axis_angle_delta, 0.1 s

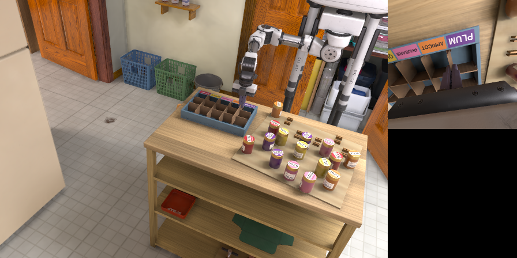R 631 -334 918, 1 0 -100, 0 100 0, 1. Base. Camera 1989 -33 1783, -74 -30 -60, -42 91 6

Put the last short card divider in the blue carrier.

position: 0.1 0.1 -1.5; rotation: -0.21 0.98 0.02 0.6; gripper: 0.0
